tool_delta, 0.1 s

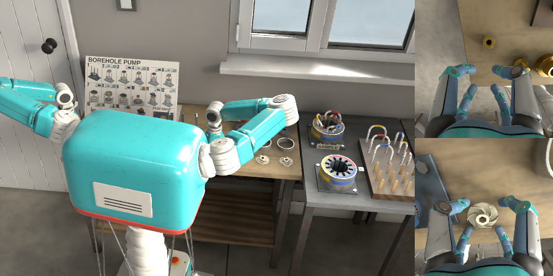R 44 1234 1364, -1 100 0, 52 1 -85, 68, tips 0 -41 123, 41 0 123, 0 41 123, -41 0 123. L -549 1187 1405, 0 100 -1, 80 0 60, 42, tips 0 28 123, 27 0 123, 0 -28 123, -27 0 123. Camera 1247, 1 65 76, 100 -2 0

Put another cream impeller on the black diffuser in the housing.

R500500502500500500486t500505500i490500500m500490500r505500500 L500500500500500500501t500500499i500500500m500500500r500500500
